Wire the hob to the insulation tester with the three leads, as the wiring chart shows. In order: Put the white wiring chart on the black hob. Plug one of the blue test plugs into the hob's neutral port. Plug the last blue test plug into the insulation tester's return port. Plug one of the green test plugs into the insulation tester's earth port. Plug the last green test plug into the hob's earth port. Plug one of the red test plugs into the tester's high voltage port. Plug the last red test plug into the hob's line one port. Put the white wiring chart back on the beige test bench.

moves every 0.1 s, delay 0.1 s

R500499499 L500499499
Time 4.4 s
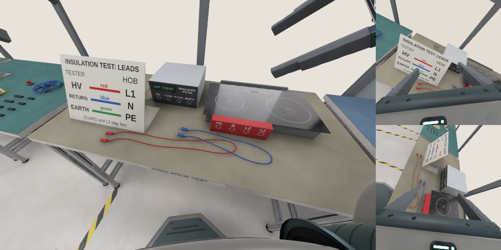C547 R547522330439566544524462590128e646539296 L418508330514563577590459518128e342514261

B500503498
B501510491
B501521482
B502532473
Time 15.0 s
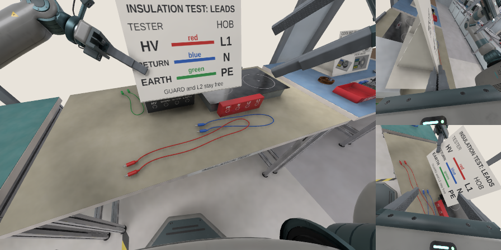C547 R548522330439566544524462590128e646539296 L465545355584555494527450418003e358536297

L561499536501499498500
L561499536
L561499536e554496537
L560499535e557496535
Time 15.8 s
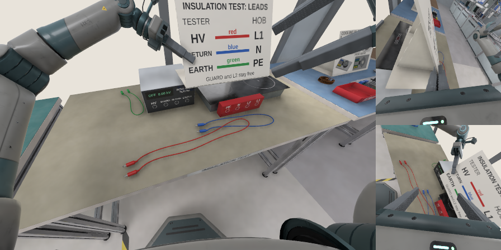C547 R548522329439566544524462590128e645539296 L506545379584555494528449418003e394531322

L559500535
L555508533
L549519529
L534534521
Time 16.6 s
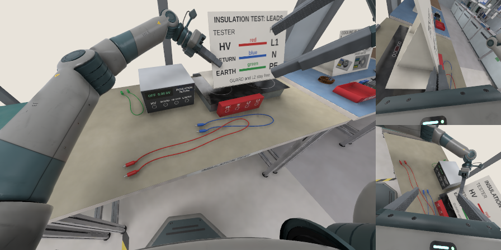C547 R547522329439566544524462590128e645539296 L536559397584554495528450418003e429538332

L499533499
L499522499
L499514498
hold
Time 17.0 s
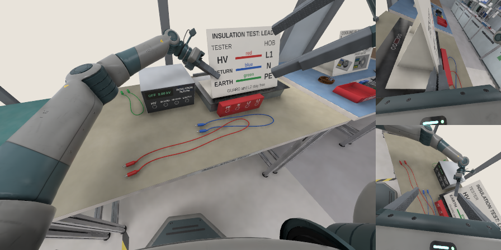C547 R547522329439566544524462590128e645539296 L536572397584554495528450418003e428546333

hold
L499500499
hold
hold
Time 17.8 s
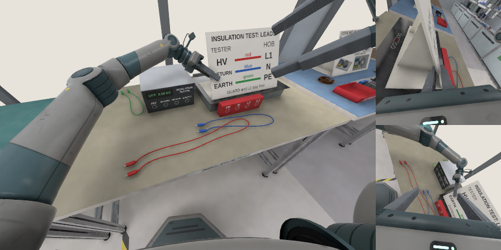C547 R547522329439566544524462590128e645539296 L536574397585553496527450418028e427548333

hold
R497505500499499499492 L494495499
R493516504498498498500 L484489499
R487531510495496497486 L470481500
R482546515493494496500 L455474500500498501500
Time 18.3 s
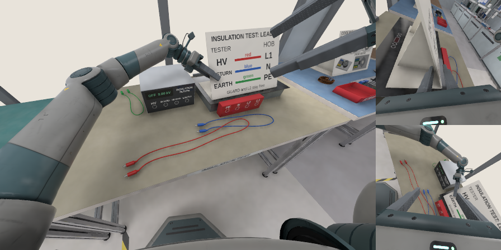C547 R547524330439567543523463590120e645540297 L534573397585553496527450418030e425548333

R478556518491493495486 L444472498500495503500e456478491
R477562519491492494500 L436476494499489506500e440472484
R477563519491492494486 L433483490499484508500
R477563519490492494500 L431487486498481510500
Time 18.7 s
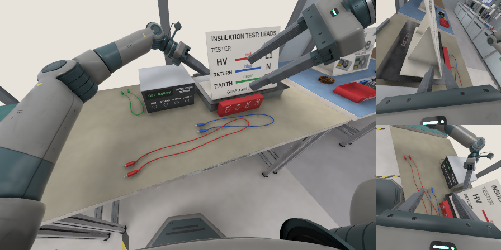C547 R541541336440574532514471595092e642547301 L518565397583556500533451419030e411541329

R477563519490492494486 L430489485498479511500
R478563520490493494500 L430490486498479511500
R478563520491493494486 L429491488498478511500
R478563520491492494500 L428492490498478511500e458462463
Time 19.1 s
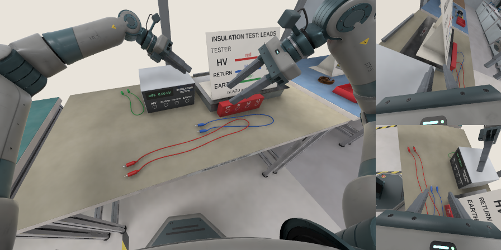C547 R533562343443580517503482598064e637558308 L495562393574565518557455431030e388529319

R478562520491492494488 L426493493498478512500
R479559519491493494500 L425495497498478512500
R482552517493494495494 L425497501499478512500
R485542513494495496500e479517514 L425499505499478512500
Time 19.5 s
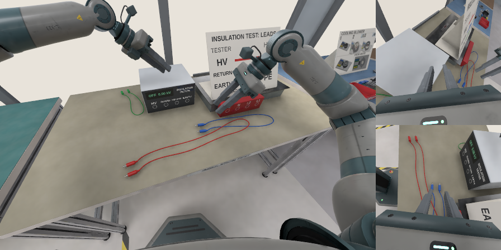C547 R526584350447585502493493600038e628568316 L471560391558574534577462449030e374517306

R490529509496496497500 L426501509499478512500
R493518505 L426502513499478512500e492482483
R497509503 L427503518500479512500
R498504501500500499500 L428504521501479512500
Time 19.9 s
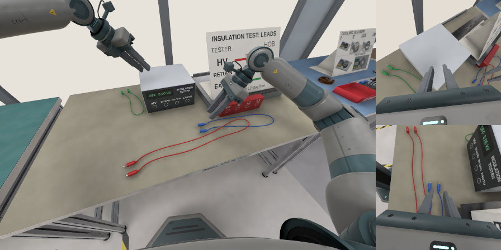C547 R522595354451587494488500599032e622573319 L447560394538581545592473471030e368511297

R500501500500500500503 L429506523501479512500
L428507524501479512500
R500499499500500500495 L430506523500480512500e508494503
L433505522501481512500e510494506
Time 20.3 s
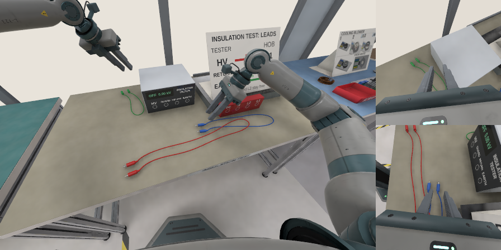C547 R522597354451587494487500599035e622573320 L423563402515584552599485494030e367508294

L442504518501483510500
L454503514501486508500
L468502510500490506500
L479501506500494504500
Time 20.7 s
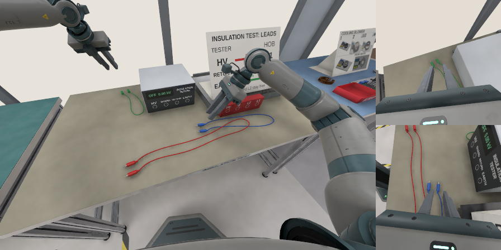C547 R522597354451587494488500599030e622573320 L402564409495584554599496514030e369506295

L489500503
L495499501501498501500
hold
L500499499
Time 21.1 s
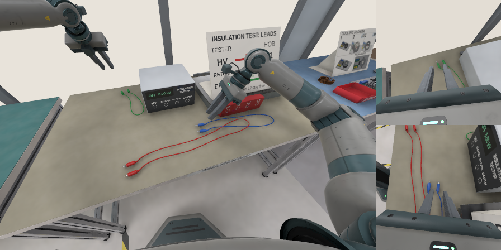C547 R522597354451587494488500599030e622573320 L397565411490584553598500520030e369506296

hold
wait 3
R501498498
hold
hold
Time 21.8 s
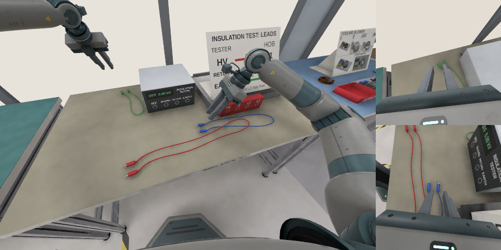C547 R522597354451587494488500599030e622573320 L397565411489584554598500520030e370506296

hold
hold
R494507498500499500500
R489514497500498500500
R483523496
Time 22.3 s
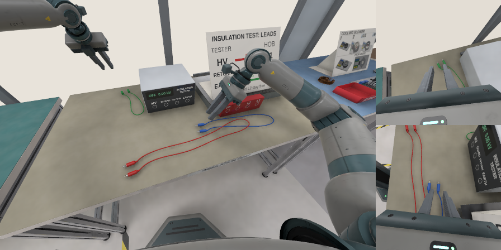C547 R521597354451587494487500599030e622573320 L397565411489584554598500520030e370506296

R481526496500498500500
R483526496
R487521496
R493514498
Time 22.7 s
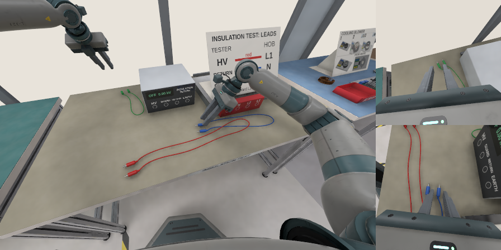C547 R516606353452587492485500599030e618578321 L397565411489584554598500520030e370506296

R495509498
hold
hold
hold
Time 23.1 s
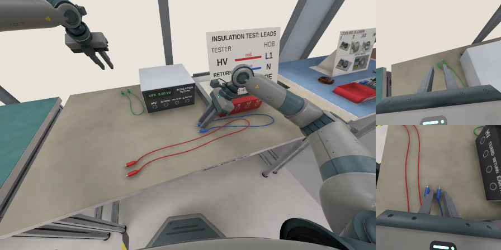C547 R514609353452587492485500599030e617580321 L397565411489584554598500520030e370506296

hold
R501500499500499500500
hold
R501502500501499501500
hold
R501502499
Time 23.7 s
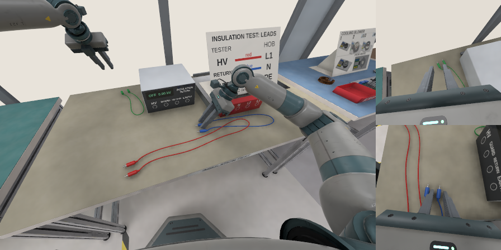C547 R514610353451587492484500599030e617581321 L397565411489584554598500520030e370506296

R500502499500500500500
R500502499
R500503499 L500499499
hold
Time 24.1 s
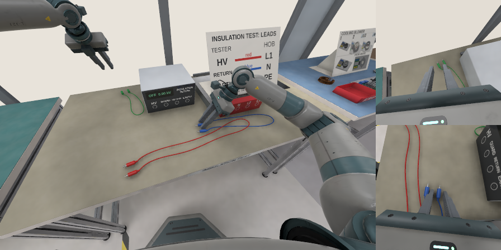C547 R514611353451587492484500599030e617581321 L397565411489584554598500520030e370506296

R500499499
hold
hold
hold
hold
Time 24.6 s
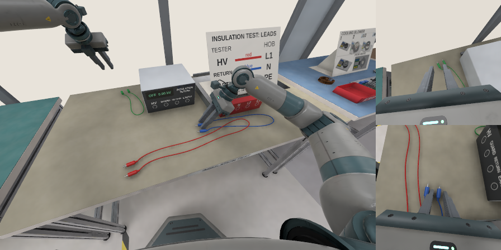C547 R514611353451587492484500599030e617581321 L397565411489584554598500520030e370506296

hold
hold
R500499499500500500470
hold
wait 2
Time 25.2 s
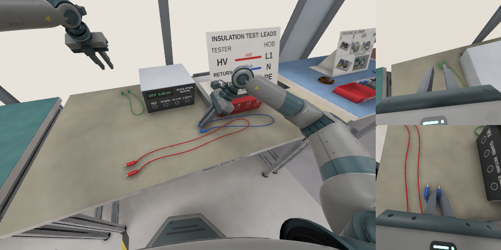C547 R514611353451587492484500599013e617581321 L397565411489584554598500520030e370506296

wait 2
R505488500
R510476501500501500500
R521461502500505500500
R529455503500510500500
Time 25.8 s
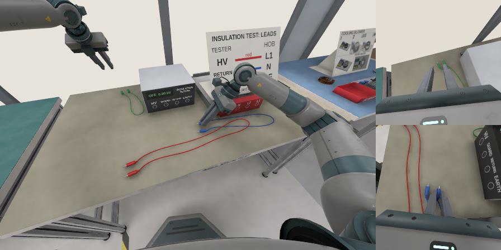C547 R516606353451587493485500599013e618580321 L396565411489584554598500520030e370506296

R537462503500519500500
R541475503500527500500
R542489502500532500500
R542496502500534500500
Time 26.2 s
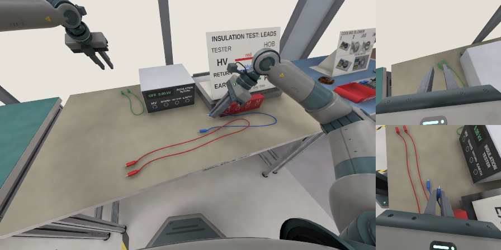C547 R528595355451587504507500600013e627572316 L396565411489584554598500520030e370506296

R541499502500534500500
R541500502500535500500
R542500502500535500500
R543499502500535500500
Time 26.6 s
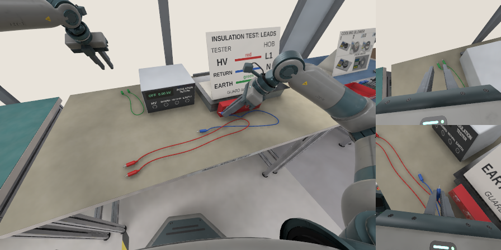C547 R542595355456587523546500589013e639569304 L396565411489584554598500520030e369506296

R543500501500534500500
R543500501500534500500
R543500500500534500500
R542501501500534499500
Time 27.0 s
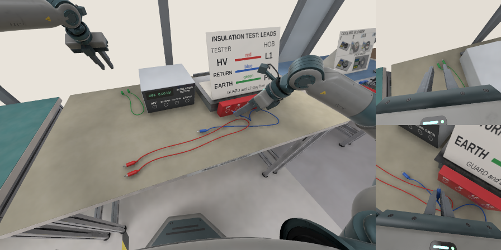C547 R556595356468587538577500564013e647566294 L396565411489584554598500520030e369506296

R536508504500530499500
R528516509500525499500
R515520514500516500500
R505519516
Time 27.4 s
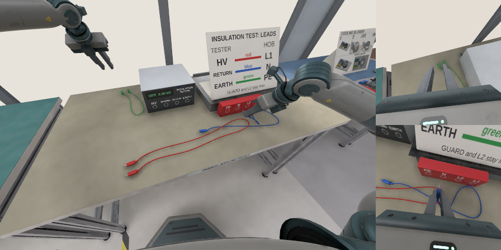C547 R568598358483587546594500535013e650565288 L396565411489584554598500520030e369506296

R498513514
R496506511e494504509
R497501507
R498499504
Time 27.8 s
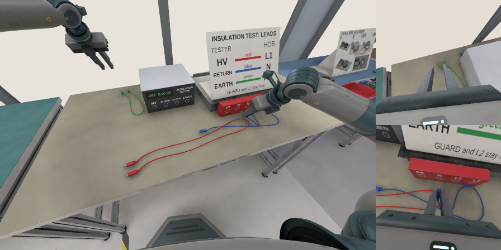C547 R568603363484587547595500531013e649568290 L396565411489584554598500520030e369506296

hold
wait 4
R499498499
hold
hold
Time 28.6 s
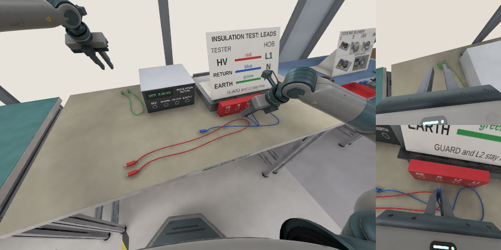C547 R567603364484587547595500531013e648568291 L396565411489584554598500520030e369506296

R499499499
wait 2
R499499500
R497499501
R496499503
R495499504
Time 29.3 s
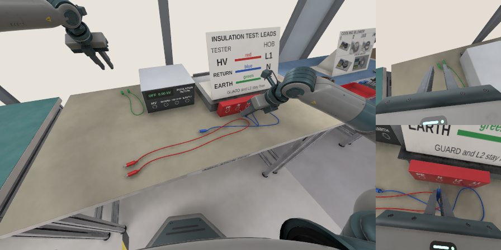C547 R567603364484587547595500531013e648568291 L396565411489584554598500520030e369506296

R495499505
R495499505
R496499505
R497499505
